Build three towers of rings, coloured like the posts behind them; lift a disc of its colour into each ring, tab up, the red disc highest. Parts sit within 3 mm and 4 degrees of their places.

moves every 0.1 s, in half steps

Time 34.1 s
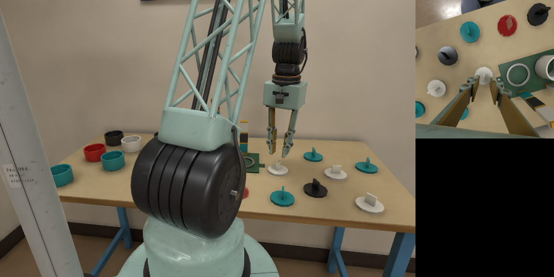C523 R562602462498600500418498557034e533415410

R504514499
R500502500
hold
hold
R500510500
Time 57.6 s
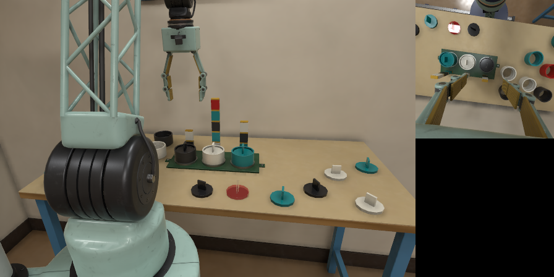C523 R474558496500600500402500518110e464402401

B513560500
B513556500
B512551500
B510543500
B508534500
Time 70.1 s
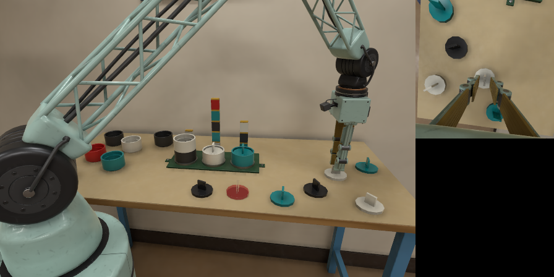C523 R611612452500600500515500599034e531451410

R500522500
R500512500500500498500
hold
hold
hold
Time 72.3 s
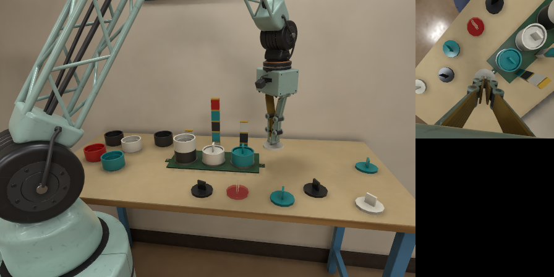C523 R554590466502600500453501588005e490421412

R395480525499464504500
R397476525501464506500
R397474527501464506500
R397472527499464506500
R397472527499462504500
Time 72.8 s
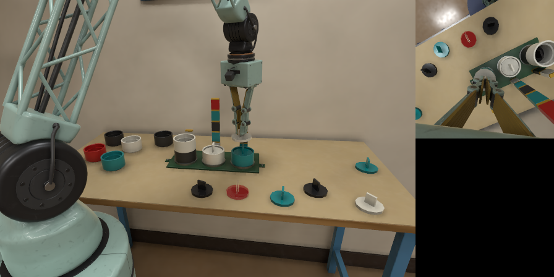C523 R526584473502600500426502567005e472413412

R397472527501462504500
R395474527501464506500
R395480527499464506500
R395488527499464506500
R393496528501464504500
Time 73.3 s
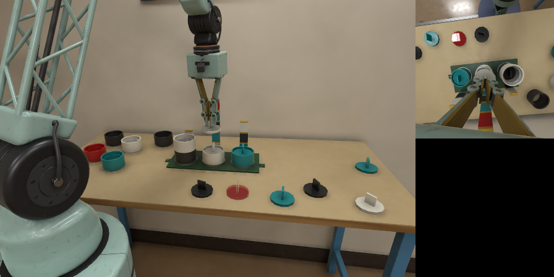C523 R497578480502600499408502538005e455408411

R395504527501466504500
R407512525501474506500
R424520520501484506500
R449524512501490506500
R471522507
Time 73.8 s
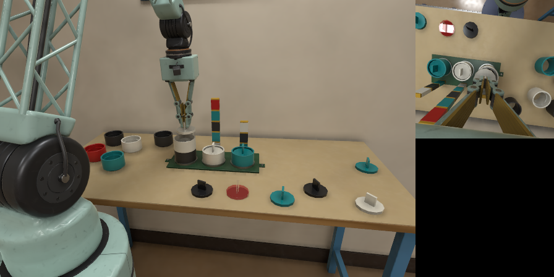C523 R475581486502600500402502518005e445407415

R490514504
hold
hold
R500500500
R500502500
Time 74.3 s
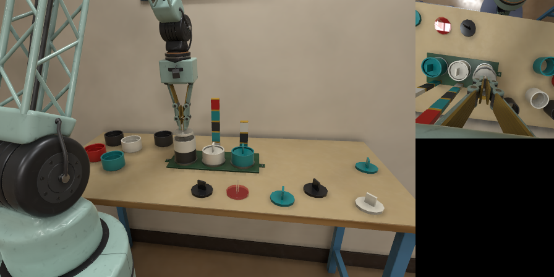C523 R474583486500600500402500517005e446408416

R500508500
R500516500
R500522500
R500524498
R500526498
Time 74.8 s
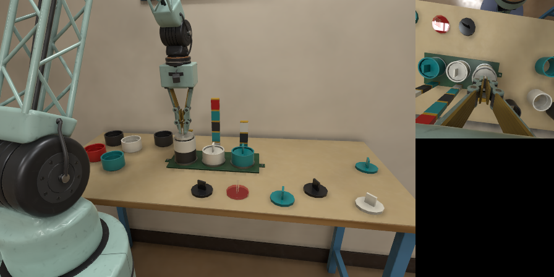C523 R474588486500600500402500517005e447410419

R500524500
R500520502
R500514500
hold
hold
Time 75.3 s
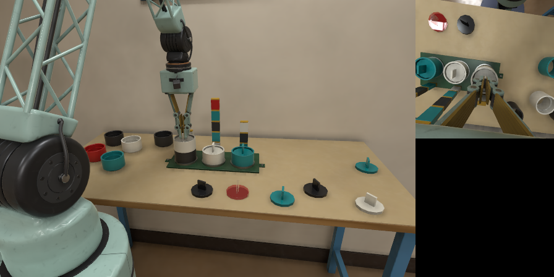C523 R474592486500600500402500517005e448411423

hold
R500504500500500500516
hold
hold
hold
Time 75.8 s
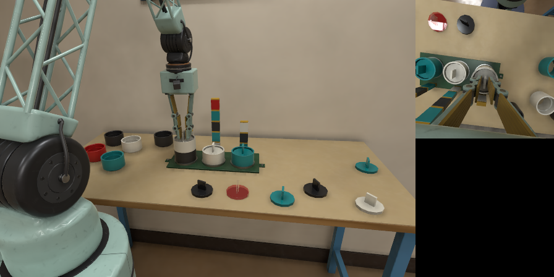C523 R474593486500600500402500517022e449412423

hold
hold
R500486500
R500458500
R490442500
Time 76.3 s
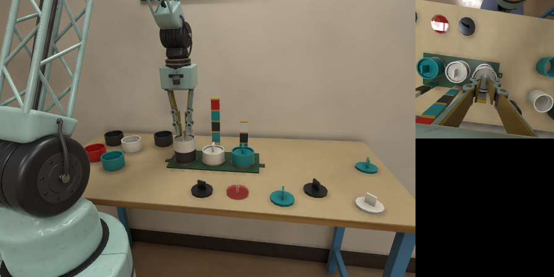C523 R474587486500600500402500517022e447410420

R473448498
R445466497
R414480494
R395498493500500500540
R391512491500500502540
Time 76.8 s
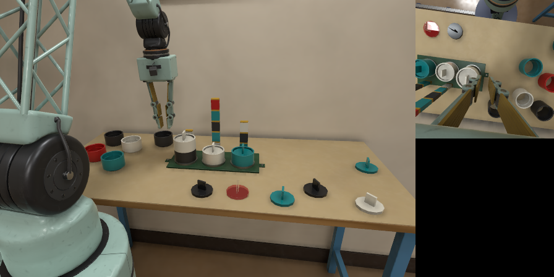C523 R453581485502600500402502518030e436405412

R391522489499500504540
R391526491499500504540
R389528492499500504540
R391528489501500506540
R393530491501498506531
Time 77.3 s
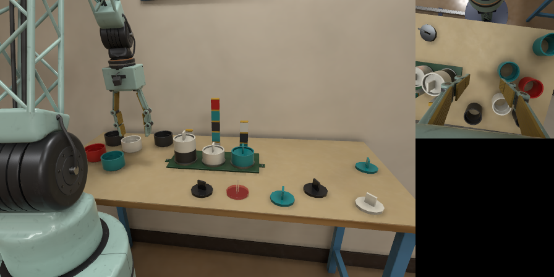C523 R424588482503600500402503518101e422405415

R393534491
R401540492499500506500
R416542491
R441540496
R465536498
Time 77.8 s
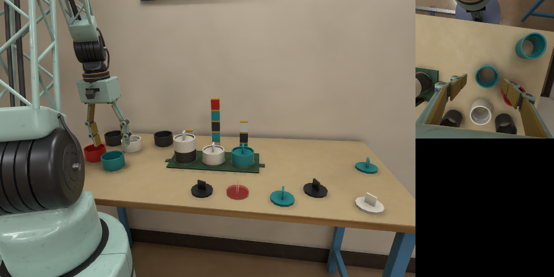C523 R403598481503600500402503518110e410409423

R486524498
R496512499
R500502498
hold
hold
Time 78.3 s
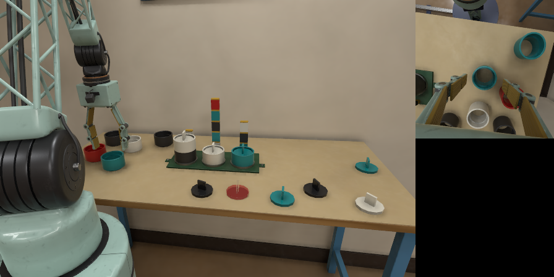C523 R402600481500600500402500518110e409411426

R500510500
R500522500
R500534502
R500538500
R500538500
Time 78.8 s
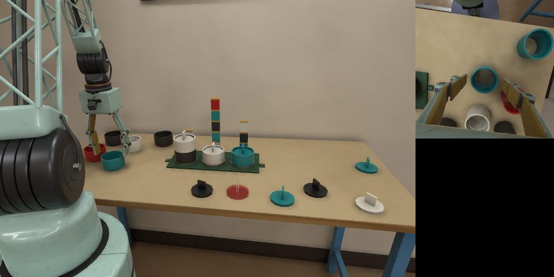C523 R402608481500600500402500518110e408415433

R500532500500500500460
R500520500500500500460
R500512500502500500460
R500504500502500500460
R500502500500500500460
